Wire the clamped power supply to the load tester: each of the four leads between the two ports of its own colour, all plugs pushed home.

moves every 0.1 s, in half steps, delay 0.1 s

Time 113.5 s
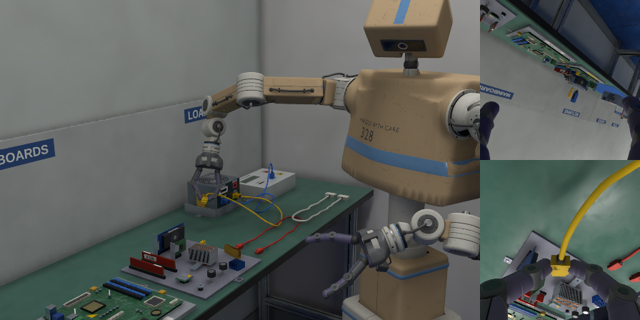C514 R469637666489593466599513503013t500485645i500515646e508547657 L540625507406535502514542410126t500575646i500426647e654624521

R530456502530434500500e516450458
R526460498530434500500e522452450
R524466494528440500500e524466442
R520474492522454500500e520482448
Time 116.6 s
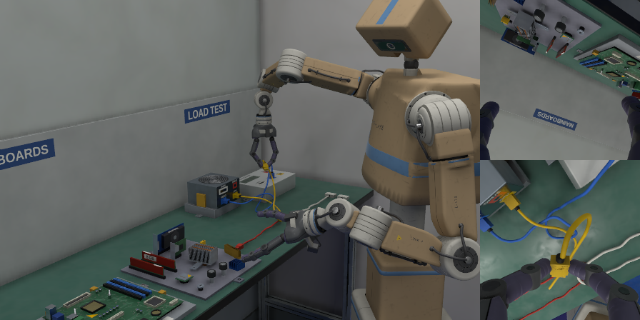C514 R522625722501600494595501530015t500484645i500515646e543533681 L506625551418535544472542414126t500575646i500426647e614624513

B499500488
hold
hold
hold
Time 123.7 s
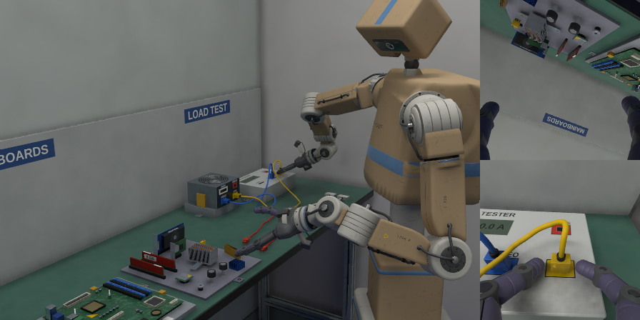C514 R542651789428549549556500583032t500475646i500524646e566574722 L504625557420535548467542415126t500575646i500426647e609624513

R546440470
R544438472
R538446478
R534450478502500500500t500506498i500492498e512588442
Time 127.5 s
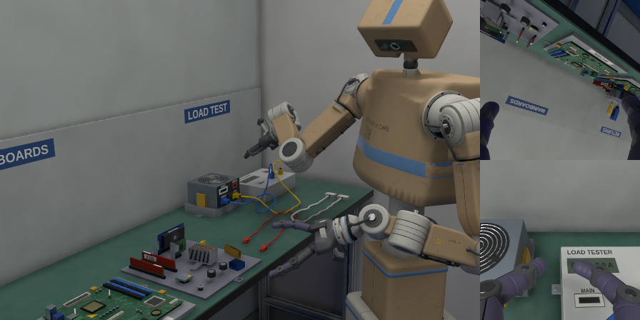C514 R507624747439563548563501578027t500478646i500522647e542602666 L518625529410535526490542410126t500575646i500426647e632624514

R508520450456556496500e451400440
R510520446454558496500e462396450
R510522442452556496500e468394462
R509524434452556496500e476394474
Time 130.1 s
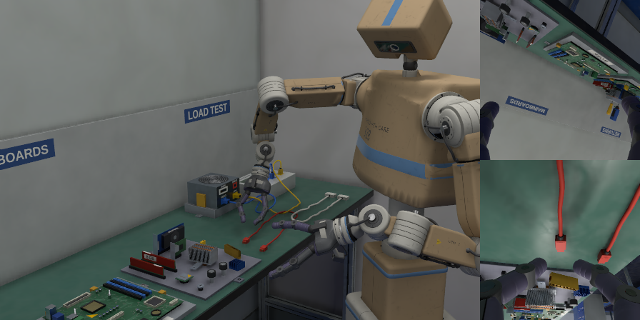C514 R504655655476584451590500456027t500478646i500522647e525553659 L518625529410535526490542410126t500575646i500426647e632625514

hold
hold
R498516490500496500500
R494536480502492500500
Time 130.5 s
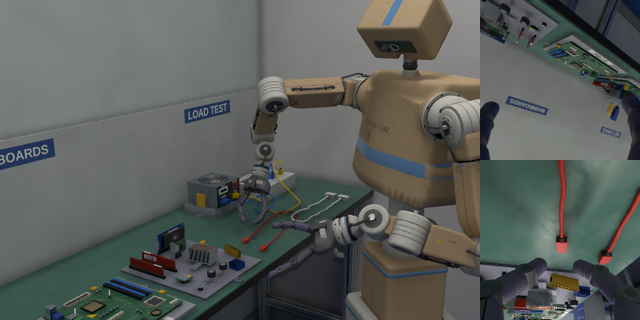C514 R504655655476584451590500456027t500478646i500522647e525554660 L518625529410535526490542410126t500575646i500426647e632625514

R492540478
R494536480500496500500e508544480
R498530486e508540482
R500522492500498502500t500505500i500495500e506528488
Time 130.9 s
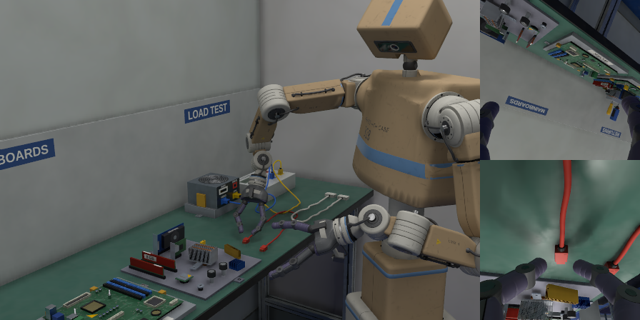C514 R502663651479584450592500460027t500478646i500522647e526561657 L518625529410535526490542410126t500575646i500426647e632624514

R500514498e504518492
R500508500t500505500i500495500e502510498
Rt500505500i500495500
Rt500505500i500495500
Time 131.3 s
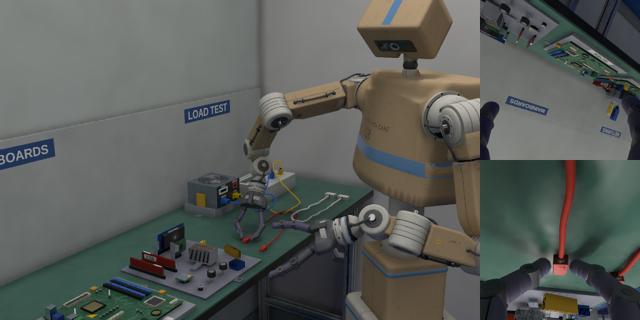C514 R502667650479584450592500461018t500483646i500517647e526565655 L518625529410535526490542410126t500575646i500426647e632624514

Rt500505500i500495500
Rt500506498i500491497
Rt500517491i500474486
Rt500527484i500460474
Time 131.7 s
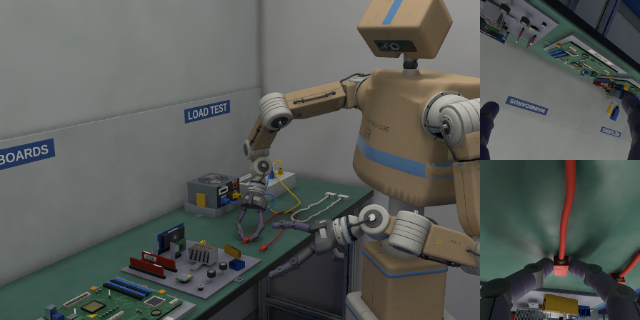C514 R502668650479584450592500461013t500486647i500515647e526565655 L518625529410535526490542410126t500575646i500426647e632624514

hold
R502494502t500520490i500469483
R502478502t500513494i500477489
R502458506502502500500t500512495i500479491
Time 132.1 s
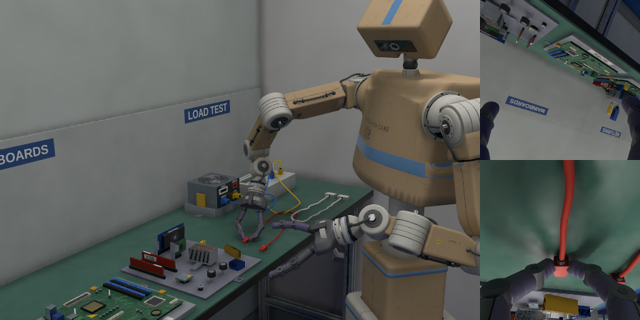C514 R502667650479584450592500461010t500488645i500514646e526565656 L518625529410535526490542410126t500575646i500426647e632624514

R496438526504510504500i500479490
R490426554508522510500
R491428580514538518500t500515493i500477489
R493438596518550522500t500518491i500473486
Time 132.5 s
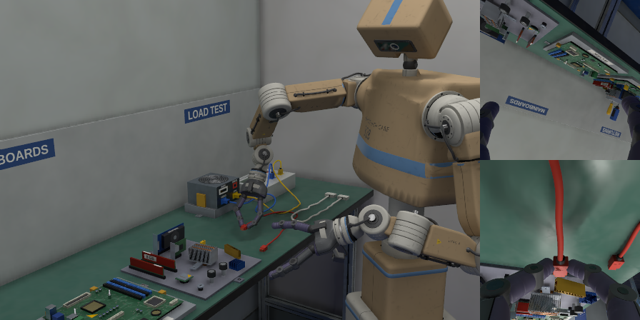C514 R500656656472585455588505453011t500487646i500514646e526556654 L518625529410535526490542410126t500575646i500426647e632624514

R499448606518560522500t500521489i500469483
R505456610516566520500t500523487i500466479
R511468604510568516500t500525485i500462475
R515476600504570512500t500528484i500459472
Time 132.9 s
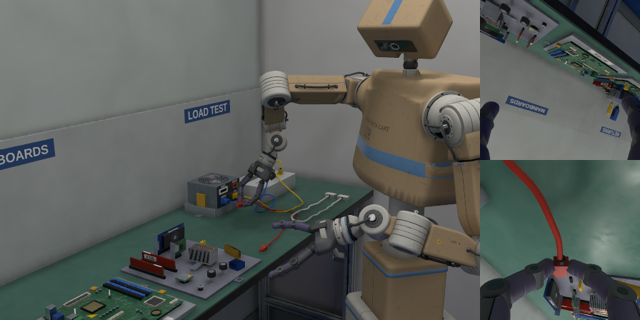C514 R499645678446583483560524424010t500487645i500514646e526548654 L519625529410535526490542410126t500575646i500426647e632624514

R517488584496566508500
R519494570492560506500t500527484e508502480
R517498560488558502500
R516500554484558500500
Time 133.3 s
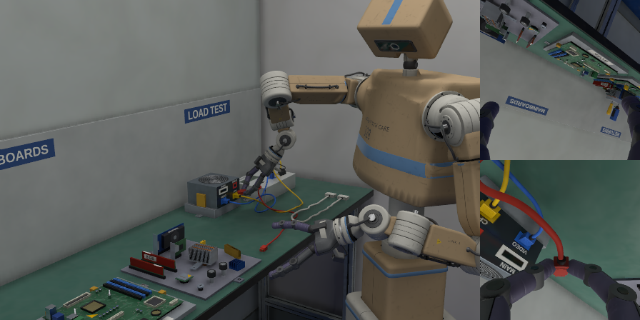C514 R502642696439579510517525405009t500488645i500514646e527548652 L518625529410535526490542410126t500575646i500426647e632624514

R514502552482560500500
R514504550480562500500t500525486i500461475
R512508554476566500500t500520489i500467481
R508510558476562502500t500519490i500468482
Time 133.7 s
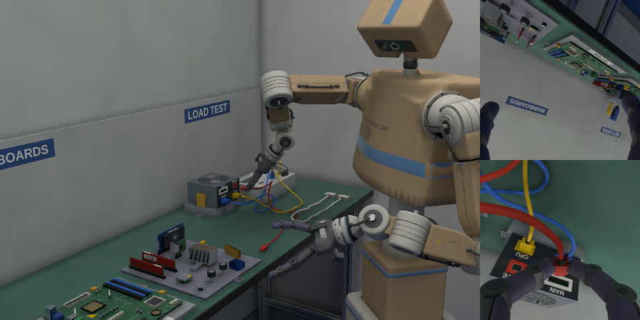C514 R505643708447581524475512404009t500488645i500514646e527548650 L518625529410535526490542410126t500575646i500426647e632624514

R498508550482544500500t500514494i500476489
R492504538490524500500t500512495i500480491
R494500520
R500500506500502500500
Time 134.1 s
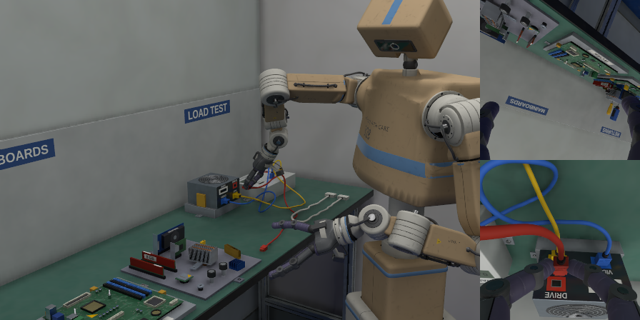C514 R504645718455585529445500417010t500487645i500514646e526547657 L518625529410535526490542410126t500575646i500426647e632624514

hold
hold
hold
hold
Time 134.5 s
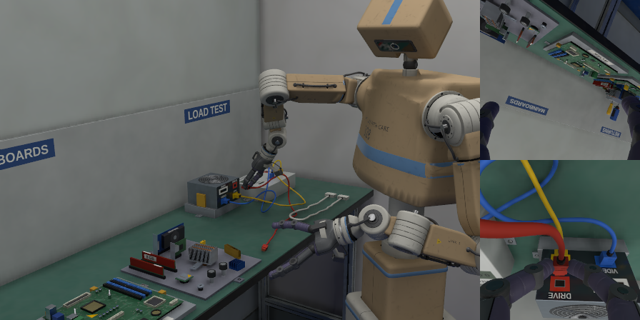C514 R504645719456585530444500417010t500487645i500514646e525548658 L518625529410535526490542410126t500575646i500426647e632624514

R502496498
hold
hold
hold
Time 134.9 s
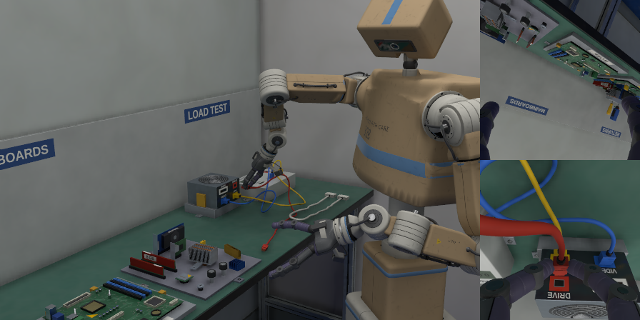C514 R504645719456585530444500417010t500487645i500514646e525547657 L518625529410535526490542410126t500575646i500426647e632624514

R500498502500500502500
R496498504502500504500
R488498508502500506500
R480498514504500506500e498514498
R480498516e498522492
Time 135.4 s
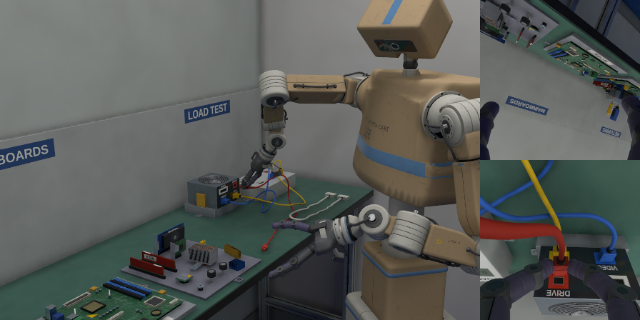C514 R502645720453583531444499417010t500487645i500514646e525548657 L518625529410535526490542410126t500575646i500426647e632624514

R482498512502498504500e500522494
R488498510e500516500
R492496508e498504504
R494496506e502500504
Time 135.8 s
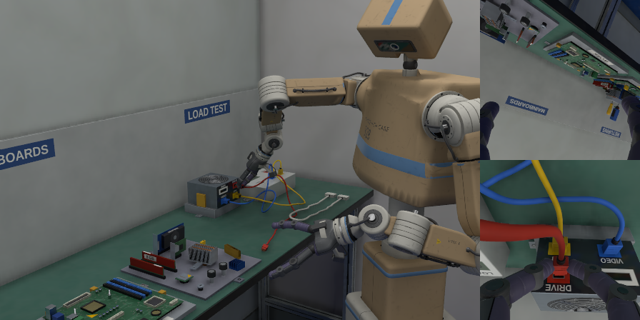C514 R498646723452582532445500417010t500487645i500514646e525552657 L518625529410535526490542410126t500575646i500426647e632624514

R494498506
R496498506
R496498504
hold
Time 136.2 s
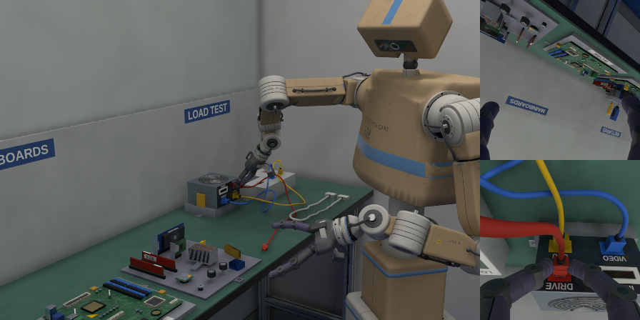C514 R497646724452582532445500417010t500487645i500514646e525552658 L518625529410535526490542410126t500575646i500426647e632624514

R498498502t500516493i500475488
R498498502500500500500t500519491i500471484
Rt500522489i500467481
Rt500524486i500464477
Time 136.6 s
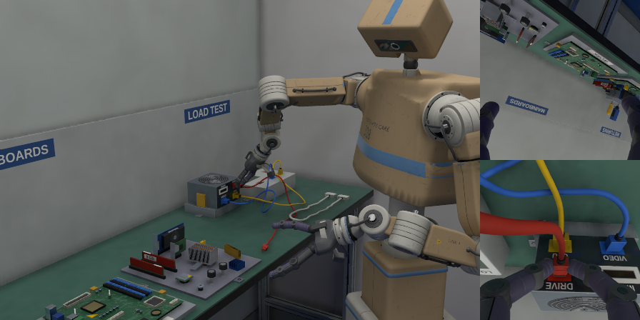C514 R497646724452582532445500417010t500487645i500514646e525552658 L518625529410535526490542410126t500575646i500426647e632624514

R498498502t500528483i500459472
R494500506
R488500510t500527484
R484500512
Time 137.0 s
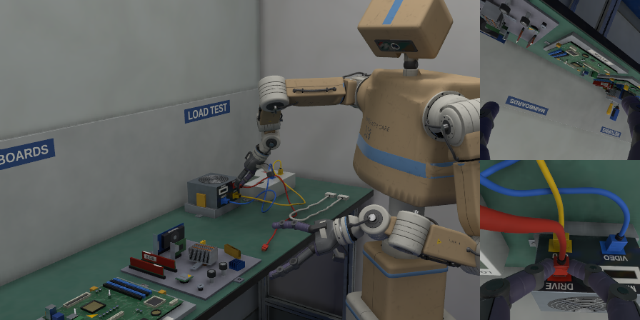C514 R496646724452582532445500417009t500488645i500514646e525552658 L519625529410535526490542410126t500575646i500426647e632624514

R480500514
hold
hold
R488500508
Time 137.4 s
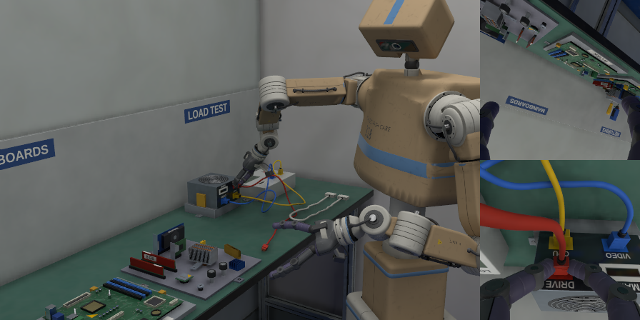C514 R495646725453582532444500417009t500488644i500514645e525553660 L519625528410535526490542410126t500575646i500426647e631624514

hold
Rt500521489i500467482
R494498504t500508497i500488496
R500498500t500499500i500501500
R500498500t500497500i500503500
Rt500496500i500505500
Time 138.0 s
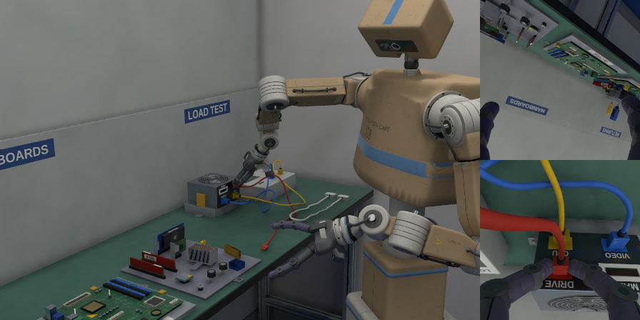C514 R495646725452582532445500417013t500486645i500515646e525552659 L518625529410535526490542410126t500575646i500426647e631624514

Rt500493500i500507500
Rt500492501
Rt500495501i500504501
hold
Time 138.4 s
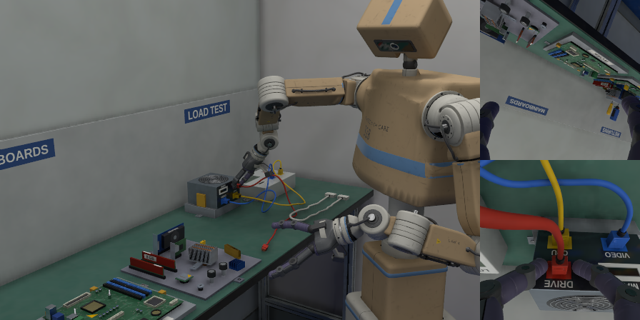C514 R495646725452582532445500417027t500478645i500521646e525552659 L518625529410535526490542410126t500575646i500426647e632624514

R504494500
R510480496
R516466488500498500500
R522454468500488496500
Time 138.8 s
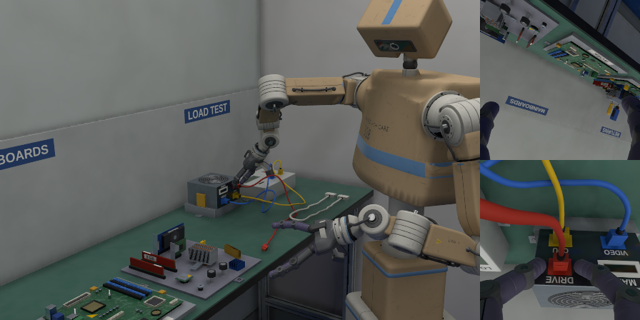C514 R496644724452582532445500417029t500477646i500523647e525551659 L518625529410535526490542410126t500575646i500426647e632624514

R524452450500476492500
R519468434498460486500
R513488426498444482500t500501500i500498499
R511500416496434480500i500499500
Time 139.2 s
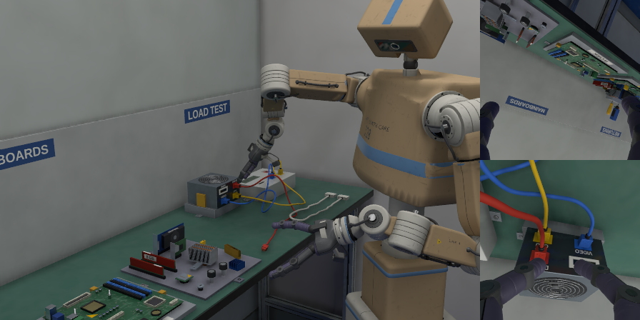C514 R500636713452585521464503407029t500477646i500523647e526543655 L519625529410535526490542410126t500575646i500426647e632624514

R511506408496430480500
R515508396496426484500
R521510388494424488500e504492490
R527514384492426492500e504498486
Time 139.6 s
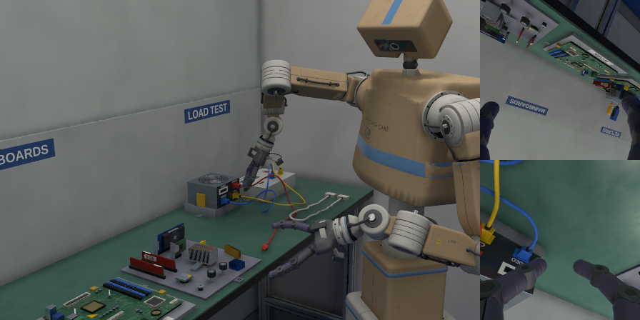C514 R503638689460591493521502402027t500478646i500522647e527539653 L518625529410535526490542410126t500575646i500426647e632624514

R529518384490428496500e502508486
R533522386488430502500e500516490
R535524390484430508500e494514514
R535528400480430514500e488524530
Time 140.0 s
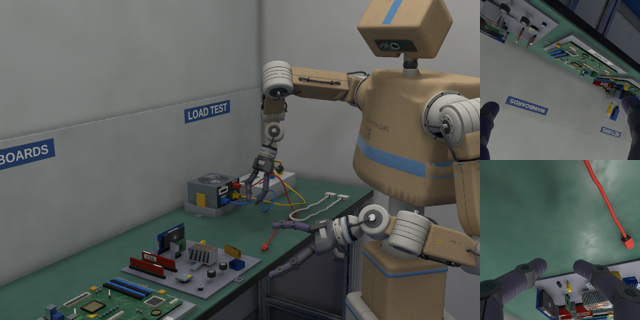C514 R509643666468590471562497422027t500478646i500522647e528541651 L518625529410535526490542410126t500575646i500426647e632624514

R535530410478430518500e484538540
R537540418478434518500e484550546
R533544428478442518500e486558540
R524542444484462514500
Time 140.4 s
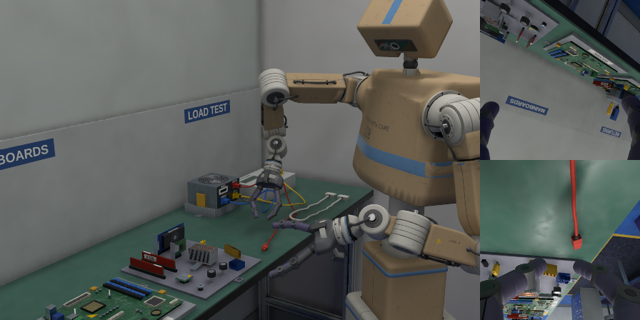C514 R516650646479581445592498461027t500478646i500522647e525547658 L518625529410535526490542410126t500575646i500426647e632624514

R512528468492484506500
R506514484
R504504496500498500500
hold
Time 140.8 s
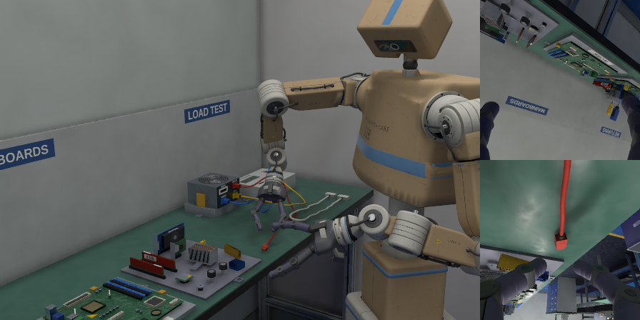C514 R518656640483577438596500473027t500478646i500522647e525556660 L518625529410535526490542410126t500575646i500426647e632624514

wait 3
R502498502
hold
hold
R502512490502500514500
R502526480506502526500e510540464
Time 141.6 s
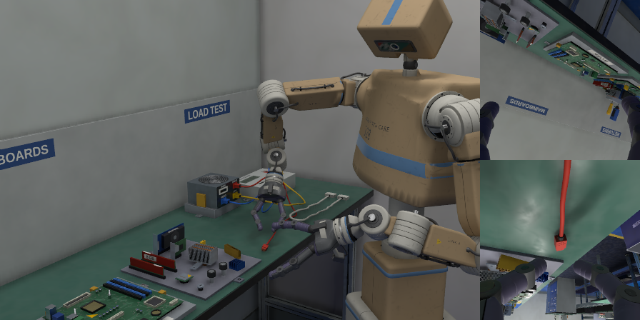C514 R518656640482577438596501473027t500478646i500522647e525556660 L518625529410535526490542410126t500575646i500426647e632624514

R502532476508502528500e516552452
R500532476506502524500e516548458
R500520484504500516500e512532476
hold
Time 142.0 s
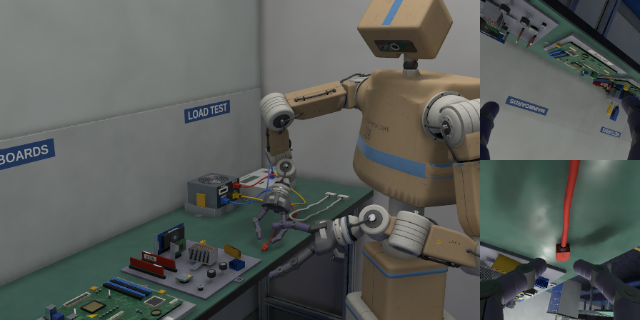C514 R517663635468575442594519473027t500478646i500522647e527565652 L518625529410535526490542410126t500575646i500426647e632624514

hold
R502498502
R502500500
R500508496500502500500
R498516494498502500500t500505500i500495500
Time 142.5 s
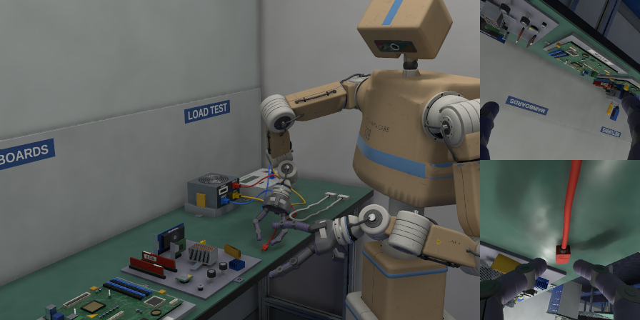C514 R517664635467575442594521473027t500478646i500522647e528567651 L518625529410535526490542410126t500575646i500426647e632624514

R500514496
R502510500t500505500i500494500
Rt500505500i500494500
Rt500504500i500494500
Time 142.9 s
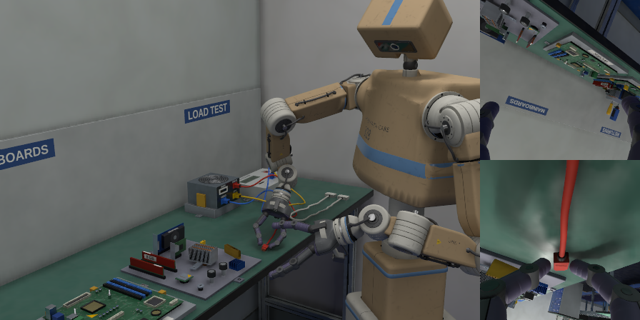C514 R517667634467574442594521472018t500483646i500517647e528569651 L518625529410535526490542410126t500575646i500426647e632624514

Rt500505500i500494500
Rt500510495i500483492
Rt500522489i500468481
Rt500530482i500457469
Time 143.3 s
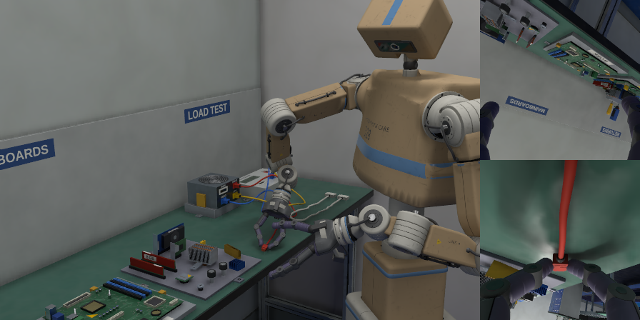C514 R517667634467574442594521472012t500486646i500514647e528569651 L518625529410535526490542410126t500575646i500426647e632624514

Ri500459471
R502494502t500530482i500459471
R502478502
R504458504502498500500t500529483
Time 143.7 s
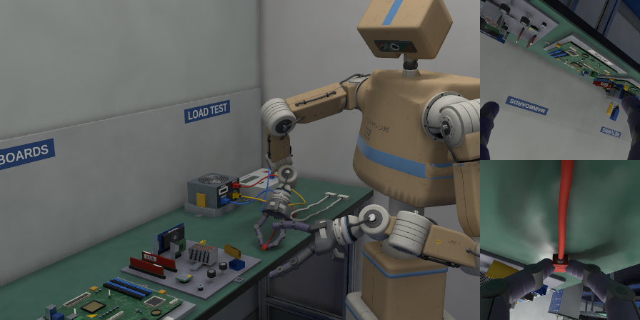C514 R517667634467574442594521472009t500487645i500513646e528569651 L518625529410535526490542410126t500575646i500426647e632624514

R514436514510486498500e494434492
R524420528518472496500e494404498
R536416546524458494500e498392504
R543416564530446496500e506384508
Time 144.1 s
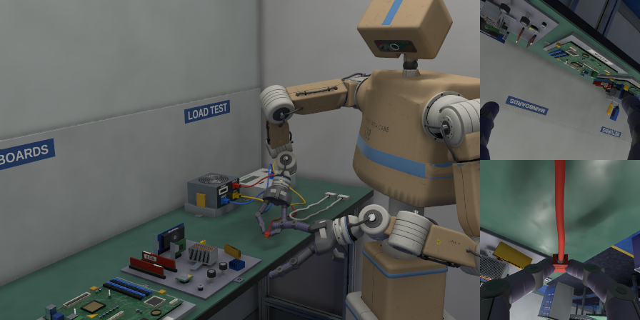C514 R520653638475580445597521487009t500487645i500513646e527550650 L518625529410535526490542410126t500575646i500426647e632624514

R545422580532440498500e514394506
R547426592532438502500e520412502
R545436600530438506500e518434502
R541442604528440508500
